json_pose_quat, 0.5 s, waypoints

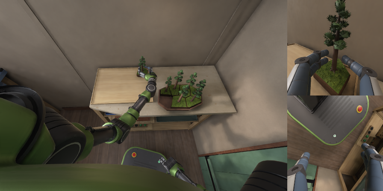R 116 -173 527, 13 16 -98, 63 75 20, 126, tips 0 -75 146, 12 74 147, -12 74 147. L 737 181 944, 71 70 -7, 71 -71 0, 33, tips 0 26 145, 12 -24 147, -12 -24 147. Camera 98 15 1626, 50 12 -86, 24 -97 0
{"right": {"position": [0.116, -0.173, 0.527], "rotation": [0.034, 0.342, 0.934, 0.097], "gripper": 0.126, "thumb": [0.000, -0.075, 0.146], "index": [0.012, 0.074, 0.147], "middle": [-0.012, 0.074, 0.147]}, "left": {"position": [0.737, 0.181, 0.944], "rotation": [0.261, -0.677, -0.279, -0.629], "gripper": 0.033, "thumb": [0.000, 0.026, 0.145], "index": [0.012, -0.024, 0.147], "middle": [-0.012, -0.024, 0.147]}}

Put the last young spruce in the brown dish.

{"left": {"gripper": 0.016, "thumb": [0.000, 0.018, 0.145], "index": [0.012, -0.014, 0.147], "middle": [-0.012, -0.014, 0.147]}}
